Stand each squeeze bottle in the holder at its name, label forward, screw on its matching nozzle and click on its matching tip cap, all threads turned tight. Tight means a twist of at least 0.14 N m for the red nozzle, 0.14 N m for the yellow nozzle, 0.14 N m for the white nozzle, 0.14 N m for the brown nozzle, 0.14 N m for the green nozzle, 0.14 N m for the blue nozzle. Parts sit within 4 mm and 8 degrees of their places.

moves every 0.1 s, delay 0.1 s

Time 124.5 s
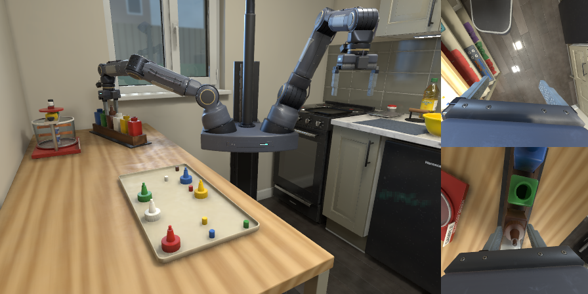C517 R348565627500600500547500588054e405502573 L609524484500600500600500498110e612456561

R504458495500496500500
R508459489500491500500
R512469479500485500500
R518484467500477500500
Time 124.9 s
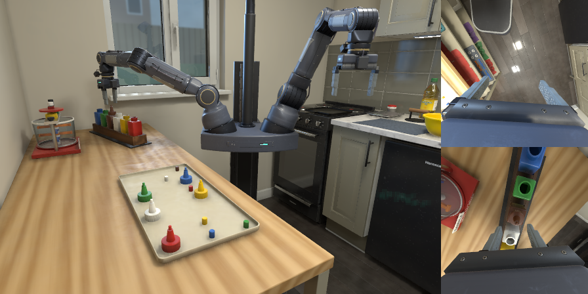C517 R349550625500600500542500591054e408494573 L609524484500600500600500498110e612456561

R523495457500470500500e526472462
R529503446499462500500e535468459
R532506441500458500500
R534508437500455500500
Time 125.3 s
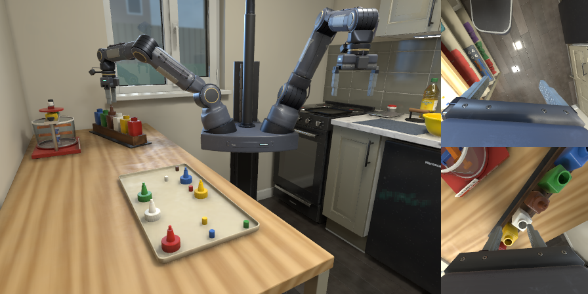C517 R359547604500600500495500600054e419483559 L609524484500600500600500498110e612456561

R533509437500455499500
R533510438500455499500
R533510437500455499500
R533510436499455500500
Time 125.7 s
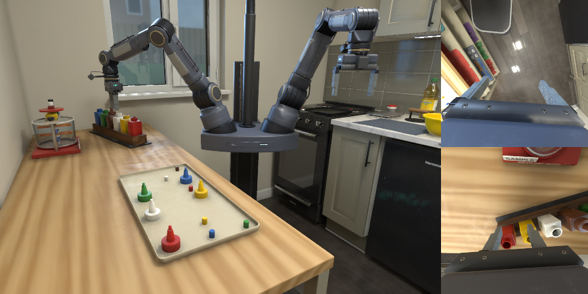C517 R372552578500600500436500577054e438468551 L609524484500600500600500498110e612456561

R532509438499456500500
R533510436499455499500
R533510437500456499500
R532510438500457500500
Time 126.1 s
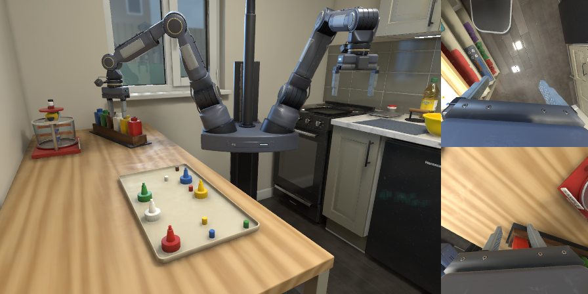C517 R384556553500600500403500525054e452459554 L609524484500600500600500498110e612456561

R533510437500455500500
R533509439499456500500
R533510438499456499500
R532510439500457499500
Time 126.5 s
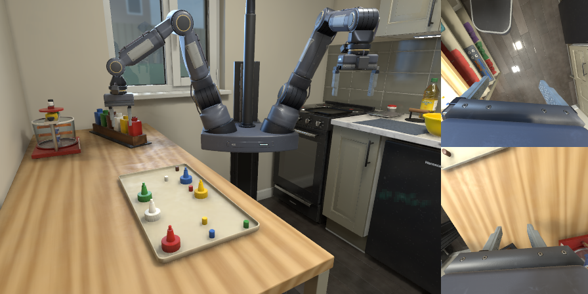C517 R397560526500600500408500462054e457458553 L609524483500600500600500498110e612456561

R532510439500457500500
R533510437499455500500
R532510438499456500500
R532510439499456500500
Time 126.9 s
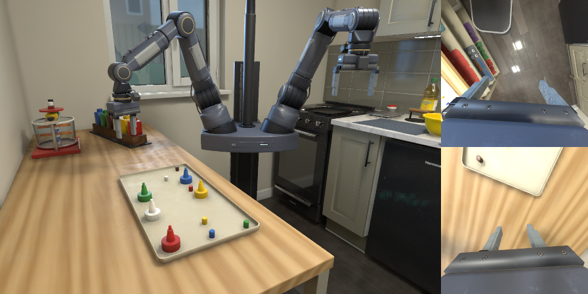C517 R410565500500600501447501415054e459461543 L609524483500600500600500498110e612456561

R532510438499456500500
R532510439500456499500
R532510437500455499500
R532510439499456500500
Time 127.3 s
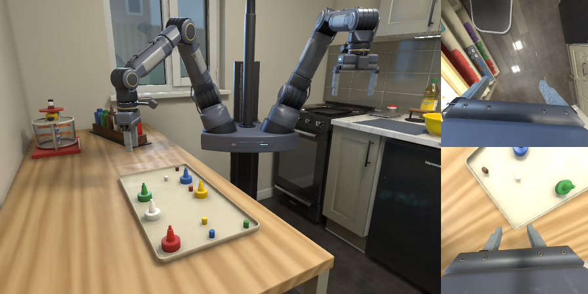C517 R423569474500600501508501400054e461468530 L609524484500600500600500498110e612456561

R530509441499458500500
R528509447499462500500
R525509453499466500500
R520509463499472500500
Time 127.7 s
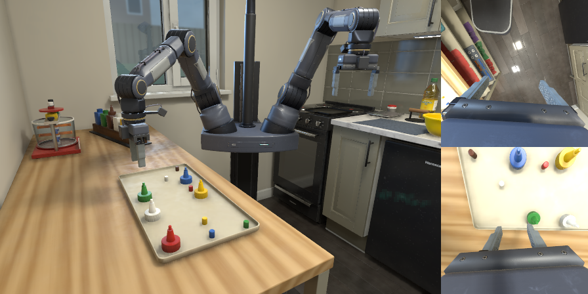C517 R434573450500600501561501421054e462480517 L609524483500600500600500498110e612456562

R515509471500478500500
R509509482500487500500
R505508491499493500500
R502504497
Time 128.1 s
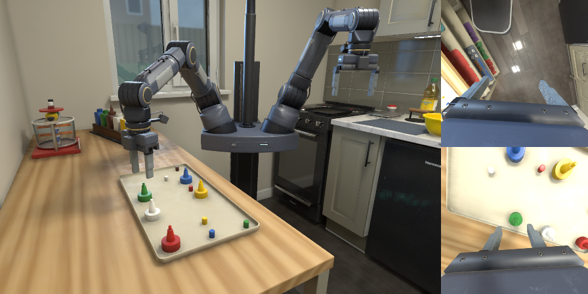C517 R440577439500600501580501440054e463490509 L609524483500600500600500498110e612456562

hold
R500499501
hold
R500500501
R500504501
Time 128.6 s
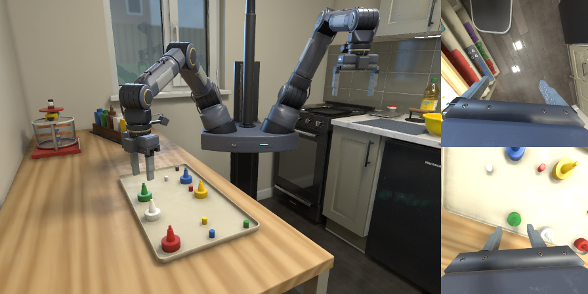C517 R440578438500600500581500441054e463491508 L609524484500600500600500498110e612456562

R499511501
R499522502
R499530502
R500531502
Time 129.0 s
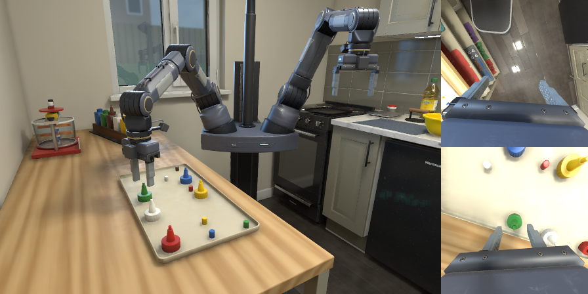C517 R440585439500600500581500441054e462493507 L609524484500600500600500498110e612456562

R500528501
R500518501
R500511501
hold
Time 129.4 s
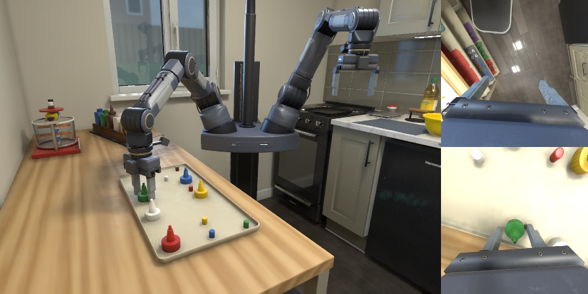C517 R439595439500600500581500441054e462499505 L609524483500600500600500498110e612456562

R500501501
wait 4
R500499502
hold
hold
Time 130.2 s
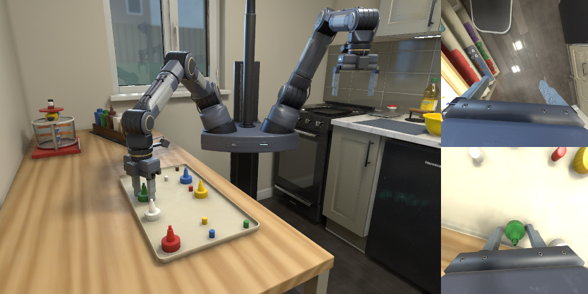C517 R439596439500600500581500441054e461499504 L609524484500600500600500498110e612456562

hold
R500499501500500500477
hold
hold
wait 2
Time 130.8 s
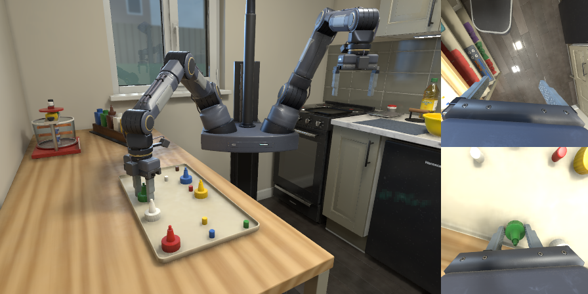C517 R439596439500600500581500441040e461499504 L609524484500600500600500498110e612456562

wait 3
R498493502500499500500
R495485505500498500500
R486476514500495500500
R475473525500491499500e489475517
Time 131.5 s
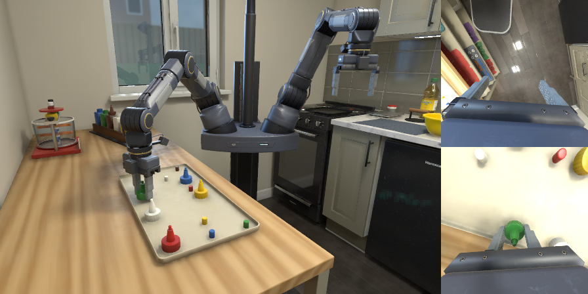C517 R438593440500600500582500442040e461497505 L609524483500600500600500498110e612456562

R462475537500487499500e481472523
R454480544500484500500
R450483549500483500500
R450483550500482500500
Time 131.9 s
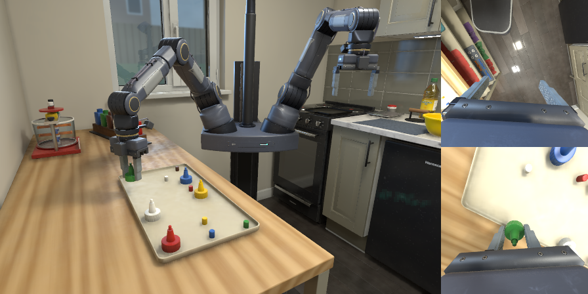C517 R425584453500600500590500457040e454486515 L609524484500600500600500498110e612456562

R452483551500482500500
R454483552501482500500
R456483554501482500500
R457483556500481501500
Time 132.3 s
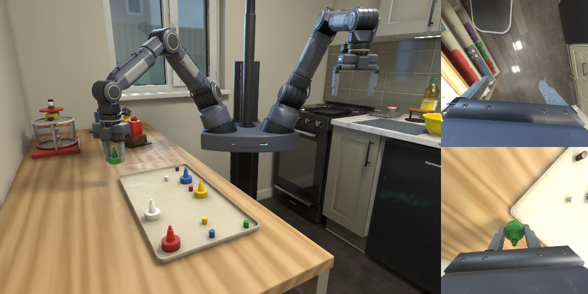C517 R406577474501600500598499481040e444478529 L609524484500600500600500498110e612456562

R461484556500482501500
R462483557500482500500
R463483558501481500500
R464482561501481500500
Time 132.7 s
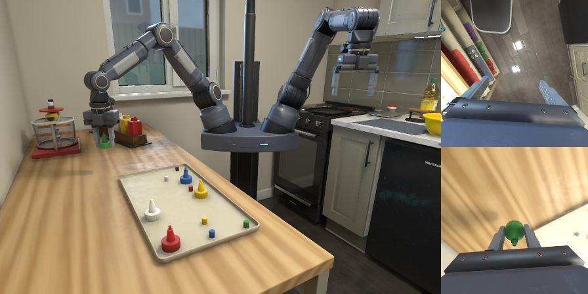C517 R389570497500600500600500507040e438472544 L609524484500600500600500498110e612456561

R467483562500481500500
R469482563500481500500
R473483562500482500500
R474483564500482500500
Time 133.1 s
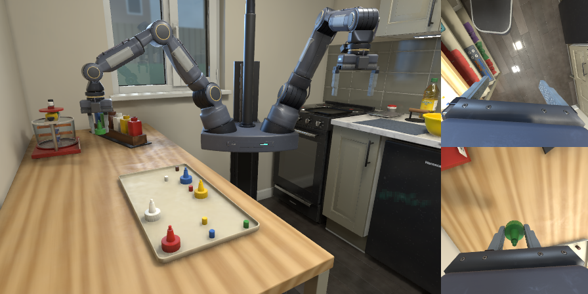C517 R376564522500600500594500533040e435468557 L609524484500600500600500498110e612456561

R476483566500481500500
R477482566500481501500
R480483566500481501500
R482483567500482500500
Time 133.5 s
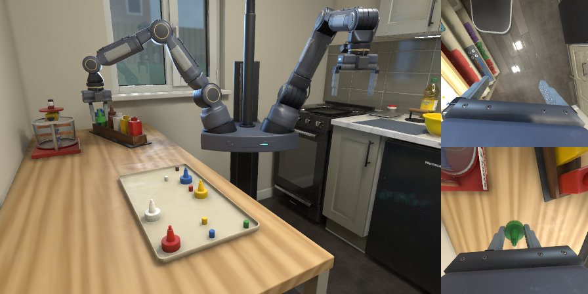C517 R366557549500600500583500556040e435466566 L609524484500600500600500498110e612456561

R484484568501482500500
R486484567501482500500
R488485565500483500500
R490487559500484500500
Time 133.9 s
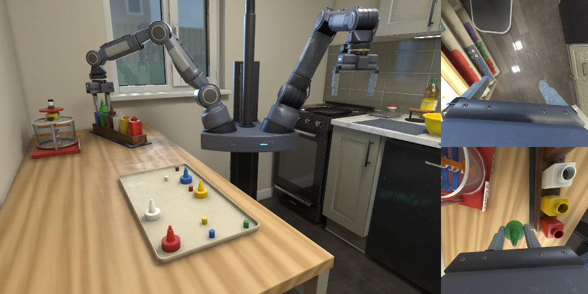C517 R359550576500600500566500575040e433466572 L609524484500600500600500498110e612456561

R492491550500487501500
R494495539500490501500
R496500526500493500500
R498503514500496500500
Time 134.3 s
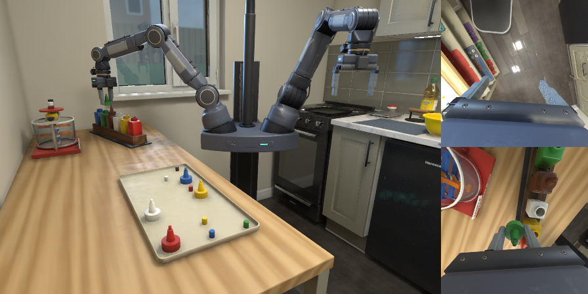C517 R356546597500600500551500586040e429469577 L609524484500600500600500498110e612456561

R500503507
hold
hold
hold
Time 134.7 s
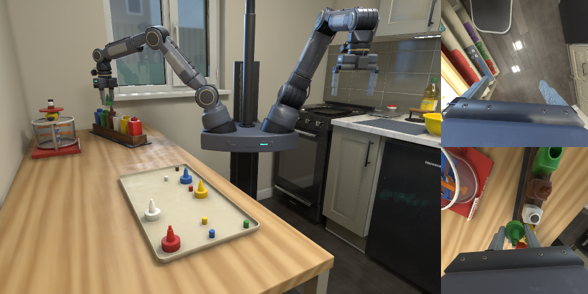C517 R355548601500600500547500588040e428470578 L609524484500600500600500498110e612456561

hold
hold
R501499500
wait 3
B497498500
B488493500
B474486500
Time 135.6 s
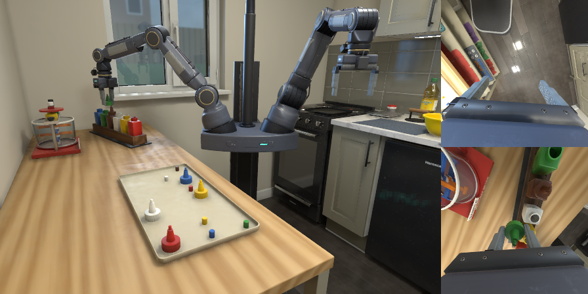C517 R355547601500600500547500588040e428470579 L609524484500600500600500498110e612456561

B460479500
B452474500
B446471500
B446471500
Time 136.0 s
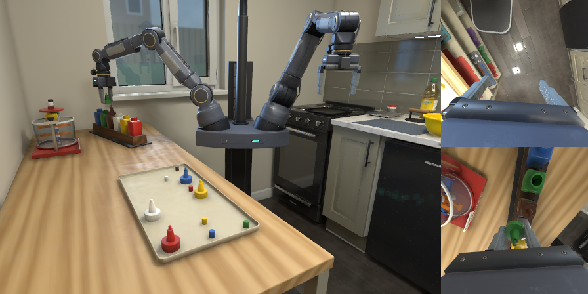C517 R347547618500600500548500588040e421470593 L600524501500600500600500498110e604456576

B449472500
B456476500
B468483500
B481490500
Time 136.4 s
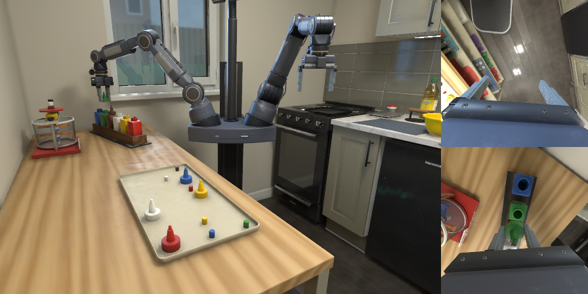C517 R335548638500600500548500588040e410470614 L589524522500600500600500498110e593456597

hold
hold
hold
hold
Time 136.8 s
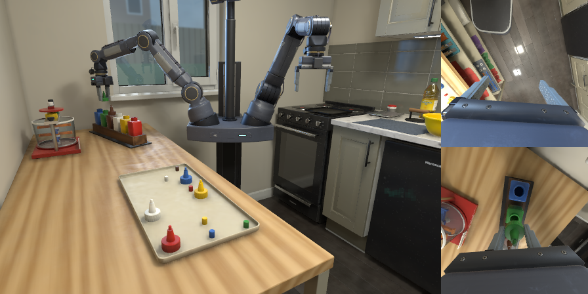C517 R335547640500600500547500588040e407469619 L588524523500600500600500499110e591456601

hold
hold
hold
hold
R502506500503499506500
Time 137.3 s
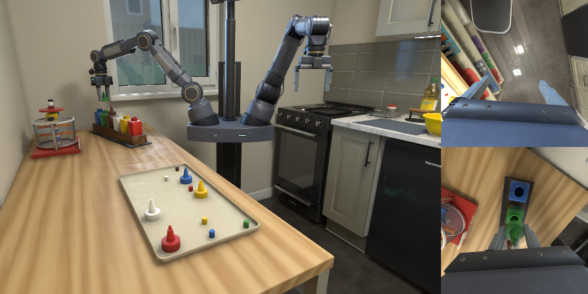C517 R334548641500600500547500588040e407470619 L588524524500600500600500498110e591456601

R503514500506498512500
R504522499508498515500
R503526500507498515500
R501523500504498510500
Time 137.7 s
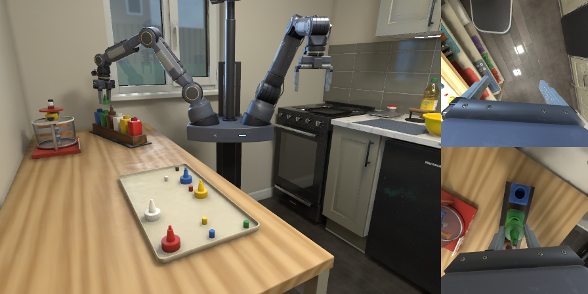C517 R335553640487599507546500589040e413465617 L588524524500600500600500498110e591456601

R500515501
R497507502
R496503503500500499500
R497501502498500495500
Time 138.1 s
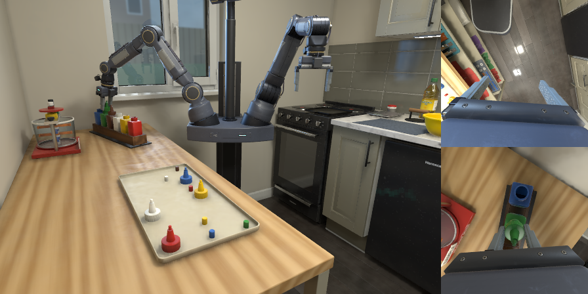C517 R335560640478597510544500590040e413465617 L588524524500600500600500498110e591456601

R499502502495500489500
R499503502493500485500
R500503501492500485500
R501502500495500490500
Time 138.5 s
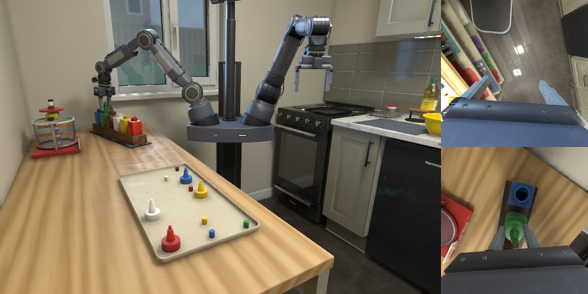C517 R334561641491599505544500590040e407470618 L588524524500600500600500498110e591456601

hold
hold
hold
R502501501
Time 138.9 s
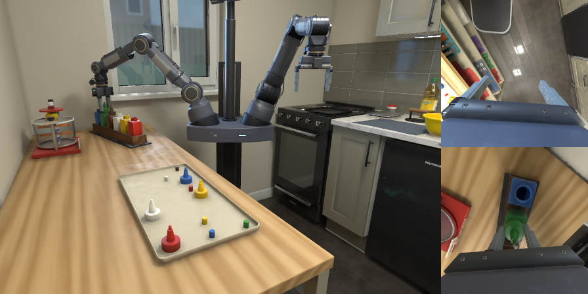C517 R334562641500600500544500590040e403474619 L588524524500600500600500498110e591456601

R502504501500504500500
R502504501500522500500
R501501501500543500500
R501502501500554500500
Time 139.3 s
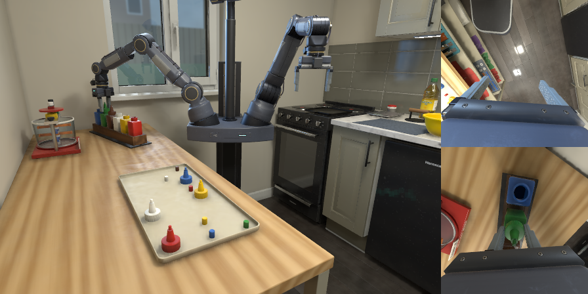C517 R334563641500600500549500587040e403474618 L588524524500600500600500498110e591456601

R501502501500557500500
R502502501500558500500
R502502501500556500500
R501502501500556500500
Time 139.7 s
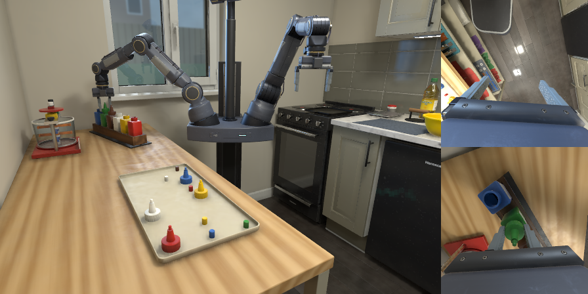C517 R334563641500600500595500531040e402474615 L588524524500600500600500498110e591456601

R501502500500558499500
R501502500500558499500
R501502500500557500500
R502502500500558500500
